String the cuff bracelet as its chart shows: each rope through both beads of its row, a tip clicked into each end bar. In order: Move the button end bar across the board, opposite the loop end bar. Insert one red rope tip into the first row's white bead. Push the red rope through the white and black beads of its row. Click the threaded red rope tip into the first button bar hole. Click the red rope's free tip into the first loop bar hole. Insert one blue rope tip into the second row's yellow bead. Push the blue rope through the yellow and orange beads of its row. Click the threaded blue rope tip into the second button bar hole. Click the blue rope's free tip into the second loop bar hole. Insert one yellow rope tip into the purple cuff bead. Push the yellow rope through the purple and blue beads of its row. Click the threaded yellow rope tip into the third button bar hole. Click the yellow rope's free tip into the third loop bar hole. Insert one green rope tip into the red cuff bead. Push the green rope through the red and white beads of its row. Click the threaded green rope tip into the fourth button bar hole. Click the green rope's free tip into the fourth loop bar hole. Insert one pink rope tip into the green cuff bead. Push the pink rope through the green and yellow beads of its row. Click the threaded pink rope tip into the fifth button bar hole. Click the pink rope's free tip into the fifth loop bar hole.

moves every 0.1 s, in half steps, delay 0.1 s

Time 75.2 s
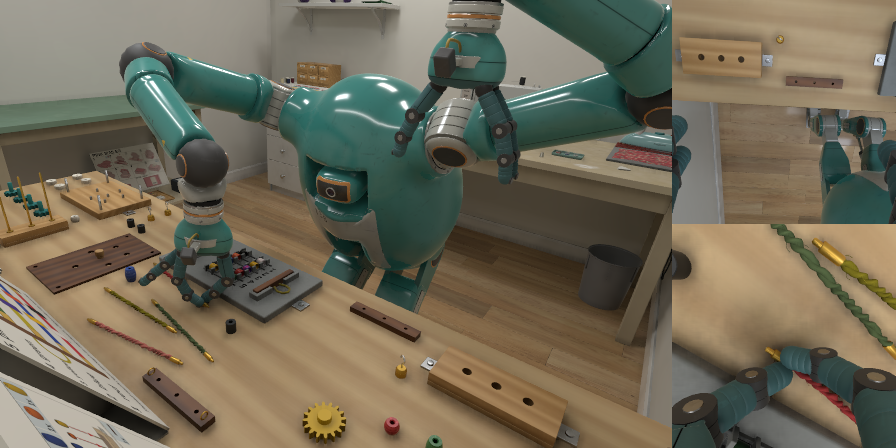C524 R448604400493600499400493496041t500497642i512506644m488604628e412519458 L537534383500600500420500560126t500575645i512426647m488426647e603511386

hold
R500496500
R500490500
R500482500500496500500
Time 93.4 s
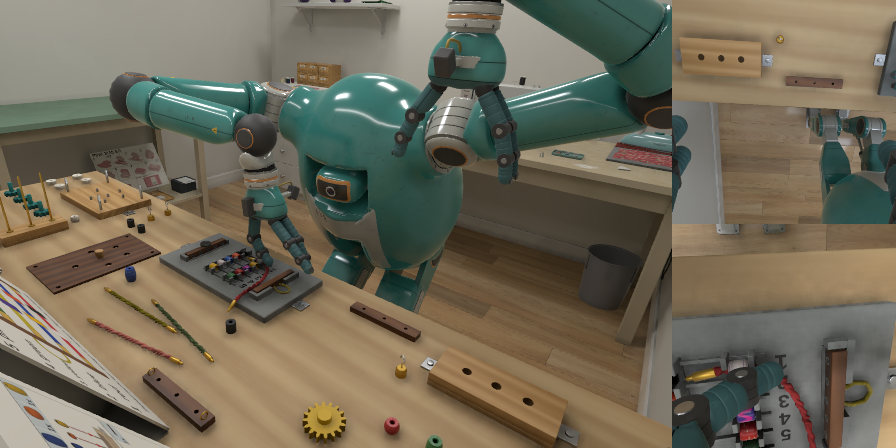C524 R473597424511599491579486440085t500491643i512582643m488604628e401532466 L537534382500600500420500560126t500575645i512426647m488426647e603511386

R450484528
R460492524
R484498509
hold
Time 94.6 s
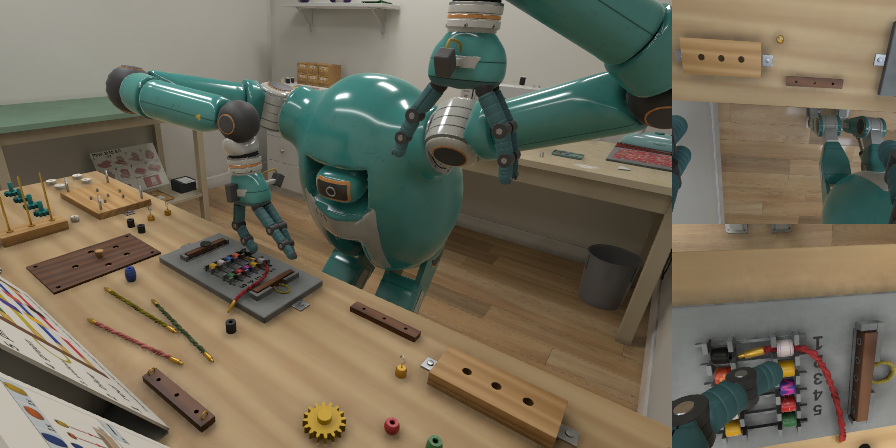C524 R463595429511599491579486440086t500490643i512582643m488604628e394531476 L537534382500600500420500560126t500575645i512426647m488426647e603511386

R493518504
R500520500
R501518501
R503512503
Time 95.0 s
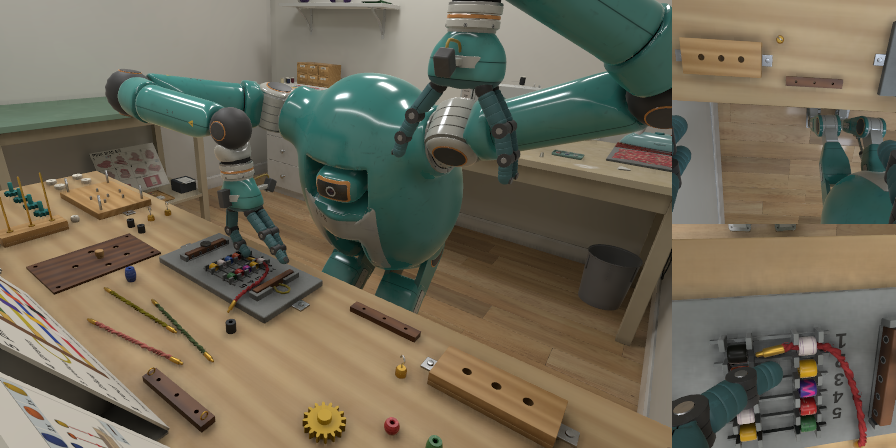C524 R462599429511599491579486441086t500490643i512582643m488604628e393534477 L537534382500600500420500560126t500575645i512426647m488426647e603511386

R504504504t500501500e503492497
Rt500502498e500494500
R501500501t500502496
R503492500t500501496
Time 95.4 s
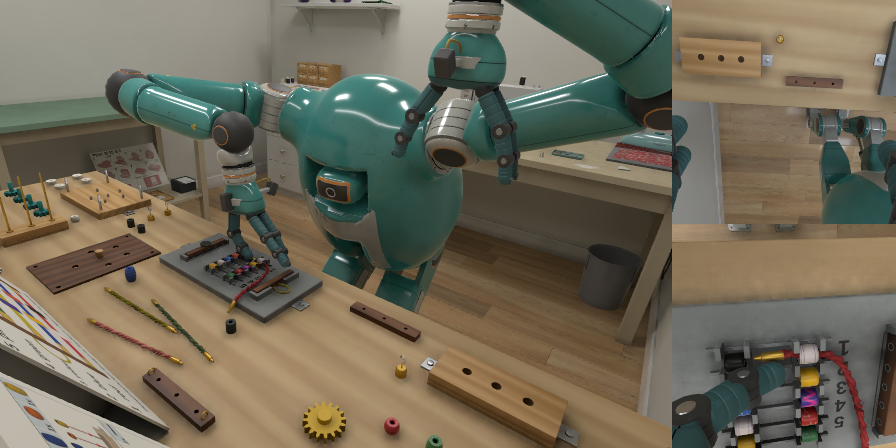C524 R462599430511599491579486441083t500493642i512582643m488604628e394533476 L537534382500600500420500560126t500575645i512426647m488426647e603512386

R507484499t500499500
R513488499t500497503
R518498502t500497504
R511508503t500497503
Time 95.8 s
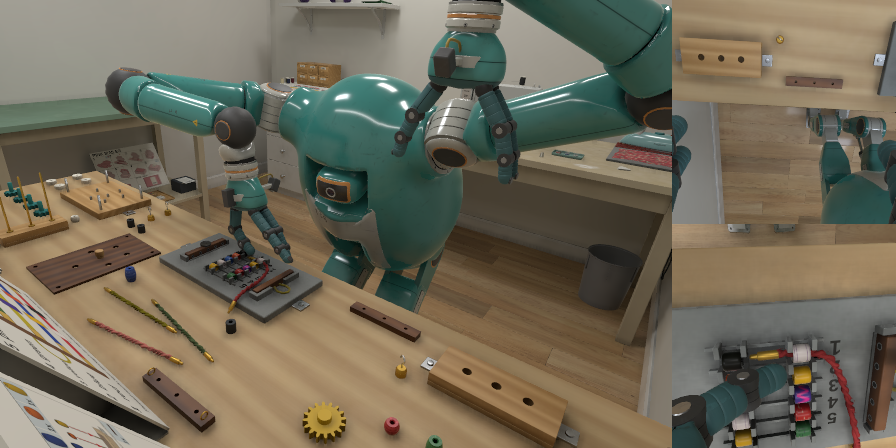C524 R464597430511599491579486441084t500492641i512582643m488604628e395532474 L537534383500600500420500560126t500575645i512426647m488426647e603512386

R504514502t500498502
R496512504
R490506507t500501500
R488504508t500503498
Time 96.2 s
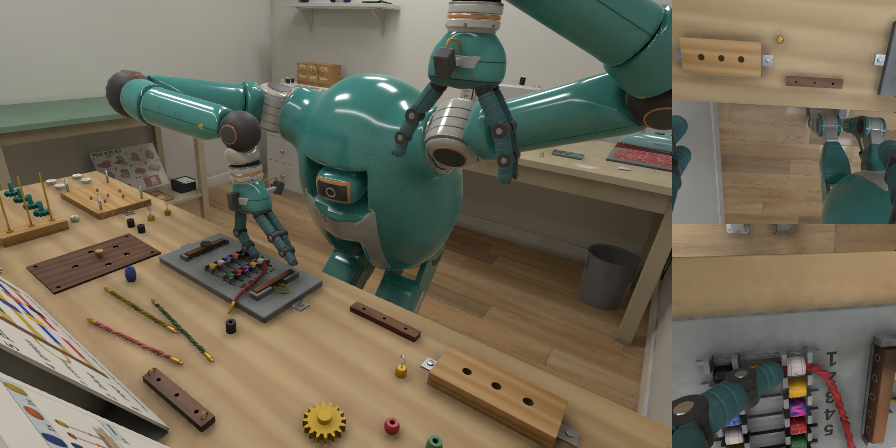C524 R465599431511599491579486441084t500492642i512582643m488604628e394533475 L537534382500600500420500560126t500575645i512426647m488426647e603511386

R488500508t500504496
R493490504t500501496
R501480499t500499499
R512486492t500496503
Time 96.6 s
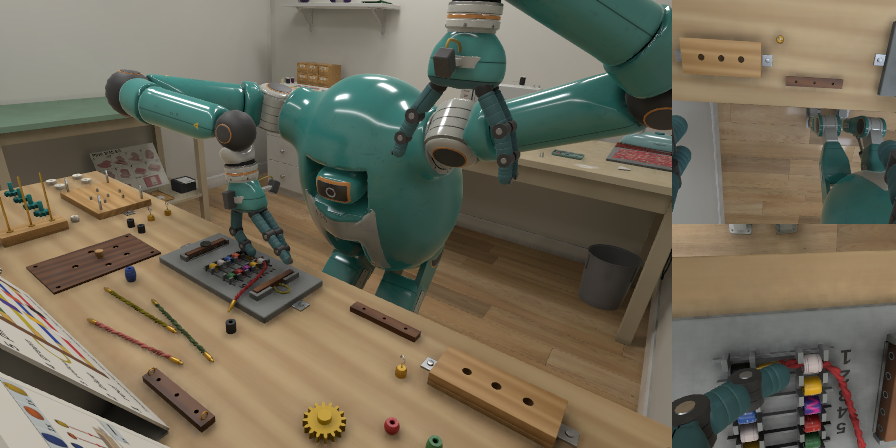C524 R463598432511599491579486441081t500495638i512582643m488604628e394532477 L537534383500600500420500560126t500575645i512426647m488426647e603512386

R516500488t500496505
R510512493t500496504
R501518499t500498503
R496514504
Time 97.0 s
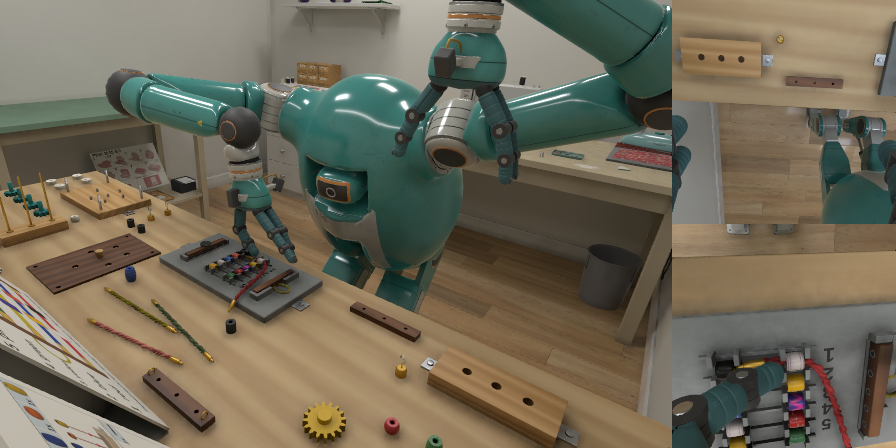C524 R465598430511599491579486441086t500490643i512582643m488604628e395534474 L537534382500600500420500560126t500575645i512426647m488426647e603512386

R491506505t500500501
R490504507t500501498
R488502508t500500497
R494490505t500496497
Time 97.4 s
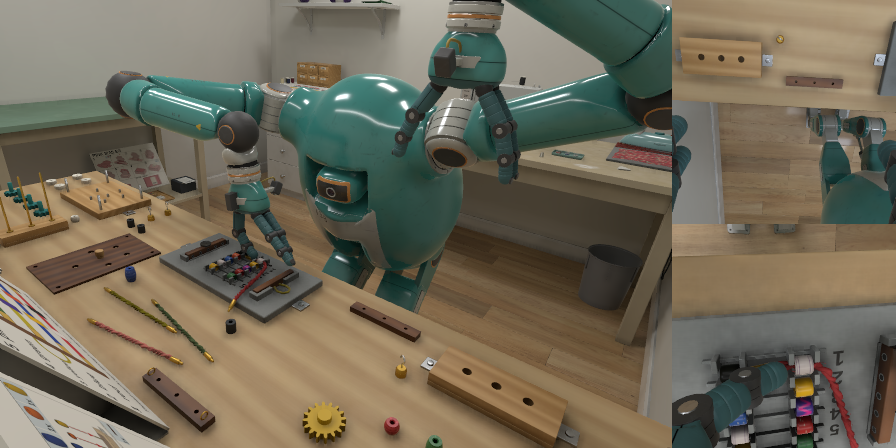C524 R464599431511599491579486441082t500494642i512582643m488604628e394534476 L537534382500600500420500560126t500575645i512426647m488426647e603512386

R501478499t500496497e501482501
R510484493t500498501e507486490
R514500489t500499504e509500483
R510514493e506508486
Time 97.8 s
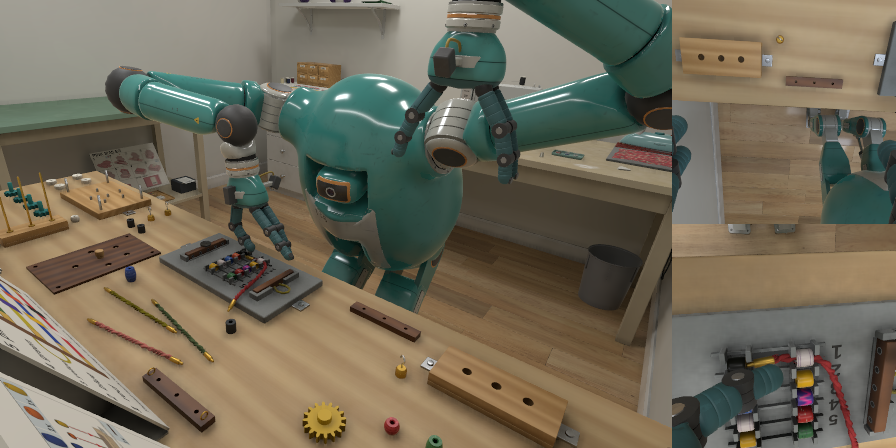C524 R465597431511599491579486441086t500490640i512582643m488604628e395532475 L537534383500600500420500560126t500575645i512426647m488426647e603512386

R503518497t500499503e503508494 Le500498500
R496512504
R491504505t500500501
R488506508
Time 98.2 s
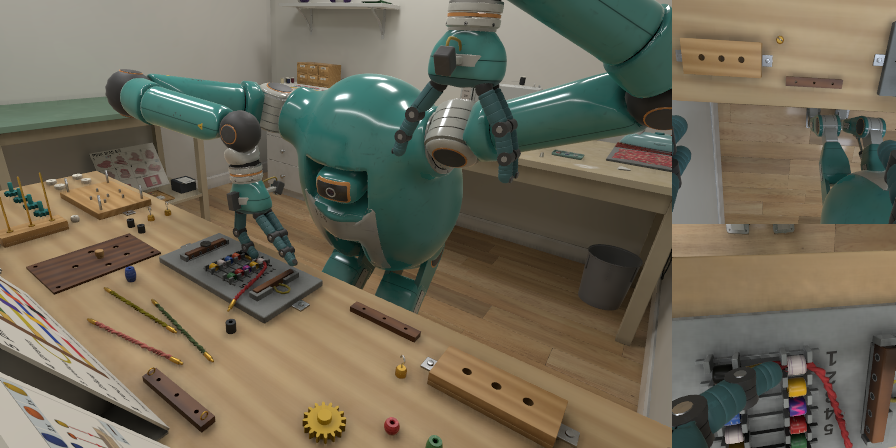C524 R465599431511599491579486441085t500491643i512582643m488604628e395533475 L537534383500600500420500560126t500575645i512426647m488426647e603511386

R488500508t500501499
R493486507t500500497
R500474500t500499497
R505474490t500499500
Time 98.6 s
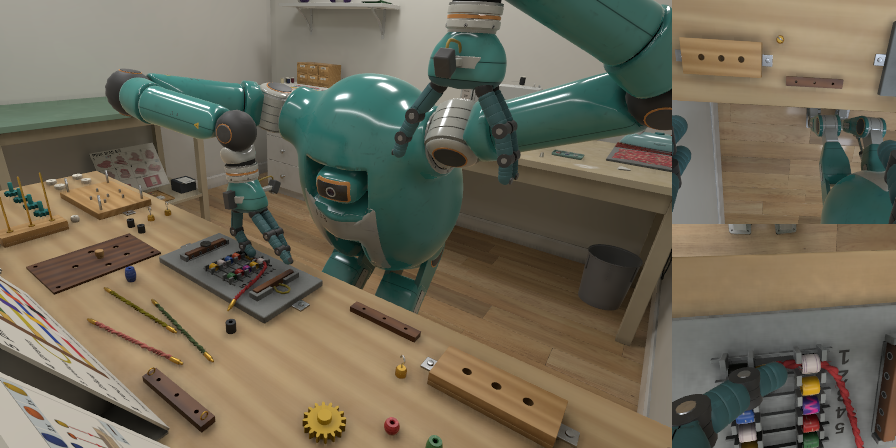C524 R463597432511599491579486441082t500493640i512582643m488604628e394531477 L537534383500600500420500560126t500575645i512426647m488426647e603512386

R505482485t500498503
R500490489t500497504
hold
R500500500
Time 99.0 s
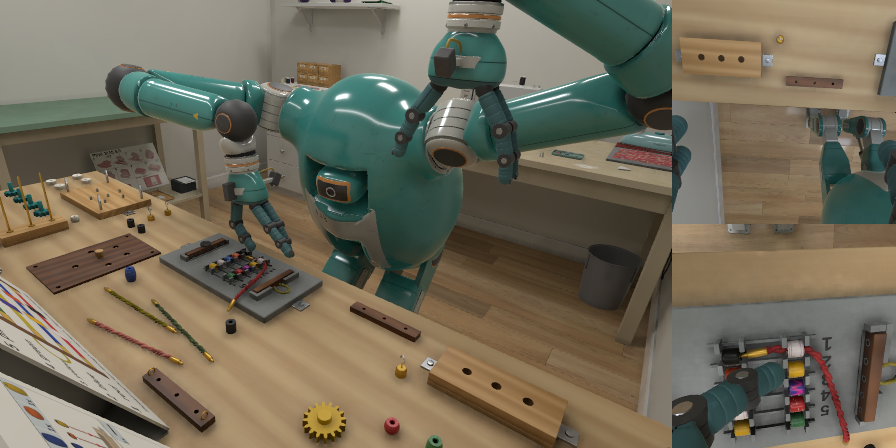C524 R464594430511599491579486441085t500491643i512582643m488604628e395530476 L537534382500600500420500560126t500575645i512426647m488426647e603511386

hold
R501504501
R506514503501502499500
R510522505
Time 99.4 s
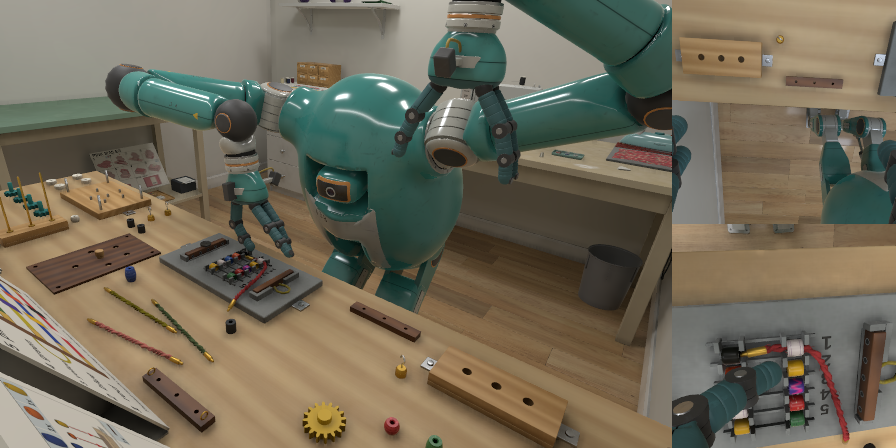C524 R464595430511599491579486441086t500490644i512582643m488604628e395531475 L537534382500600500420500560126t500575645i512426647m488426647e603511386

R508524503
R504522502
R497514506
R491506508t500501499
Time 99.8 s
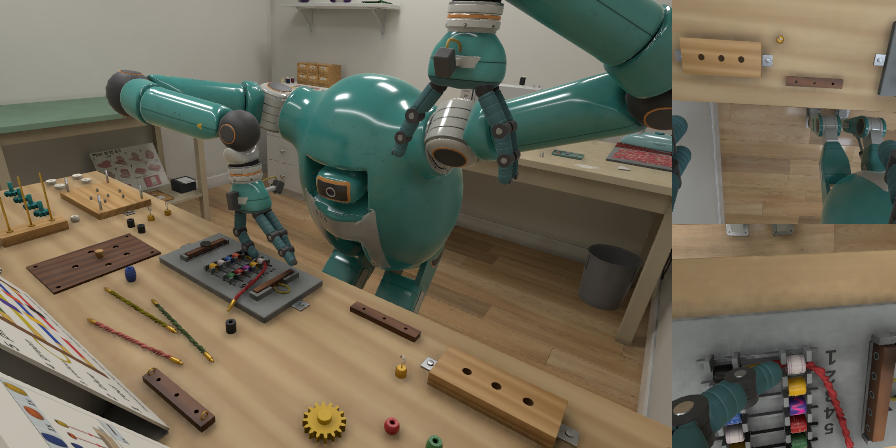C524 R465599430512599492579486440085t500491643i512582643m488604628e395534475 L537534382500600500420500560126t500575645i512426647m488426647e603511386

R488506508t500503497
R490502507t500503496
R493488504t500501496
R501478499t500499500
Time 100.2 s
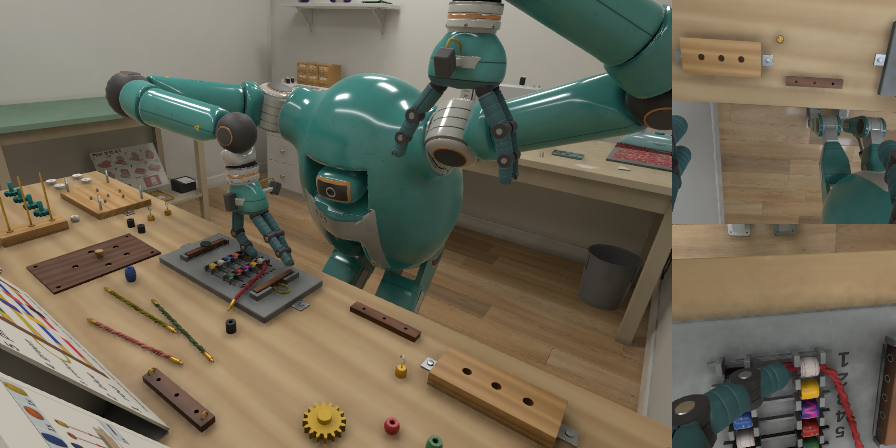C524 R463600432512599492579486440081t500495639i512582643m488604628e393533477 L537534382500600500420500560126t500575645i512426647m488426647e603512386

R510486493t500496504
R514500489t500495505
R509512492t500496504e509500486
R503518497t500498503
